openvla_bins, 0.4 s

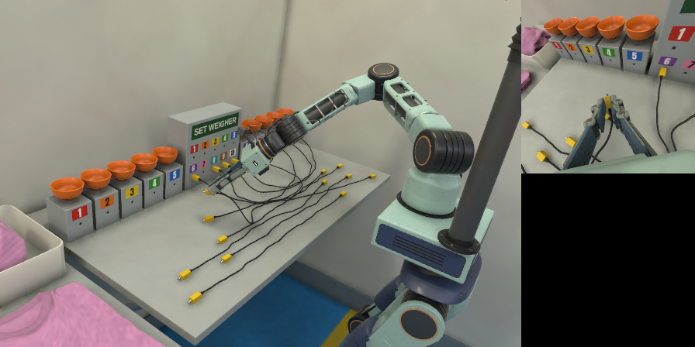R -134 39 1281, -78 57 26, 0 -42 91, 13. Camera 1518, 11 -90 -42

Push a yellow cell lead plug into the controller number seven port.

133 112 178 122 180 153 0
